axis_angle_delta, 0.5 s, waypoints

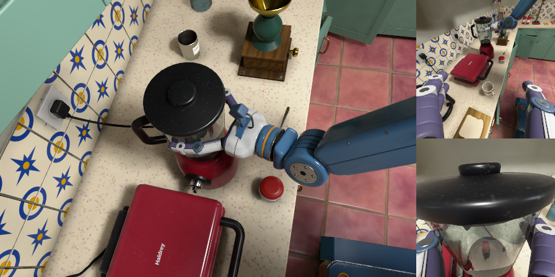R 752 -338 306, 92 -33 -22, -34 -94 0, 126, tips 0 -74 145, 12 70 147, -12 67 147. L 543 251 388, 32 -82 -47, -95 -29 -15, 126, tips 0 75 145, 12 -74 147, -12 -74 147. Camera 618 -92 821, 18 -36 -92, -98 -17 -12

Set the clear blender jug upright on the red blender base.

right position: -0.2 0.1 -0.6; rotation: 0.02 -1.00 -0.02 0.4; gripper: 11.1; thumb: 0.0 3.4 0.7; index: 0.0 -2.7 0.5; middle: 0.0 -3.8 0.3
left position: 0.0 0.0 0.0; rotation: -0.37 -0.89 0.26 0.1
